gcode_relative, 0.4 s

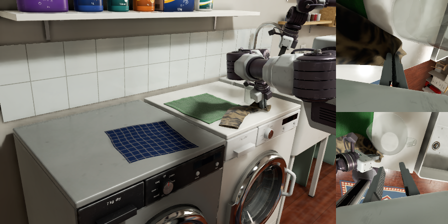R 498 -387 1065, 23 1 -97, 42 -91 9, 37. L 493 -313 864, 13 -50 -86, -23 -86 46, 4. Camera -208 910 1345, 70 -61 -36, -65 -76 3

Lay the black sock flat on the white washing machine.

T1 G91 G1 X0.0 Y0.0 Z0.0 A0.0 B0.0 C0.0 S37.2
T2 G91 G1 X-0.6 Y-4.7 Z-3.0 A0.0 B0.0 C0.0 S0.0
